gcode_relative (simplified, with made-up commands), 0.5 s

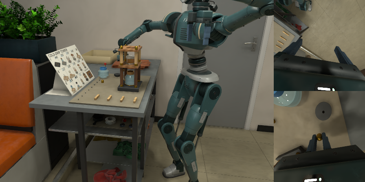R 366 -422 81, 1 -1 -100, -70 -71 0, 19. L 290 420 413, 0 0 -100, 0 100 0, 110. Base. Camera 877 1257 534, -33 -88 -34, -94 35 2

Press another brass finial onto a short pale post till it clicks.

T1 G91 G1 X-4.4 Y15.9 Z125.1 A0.4 B0.5 C-1.0 S0.0
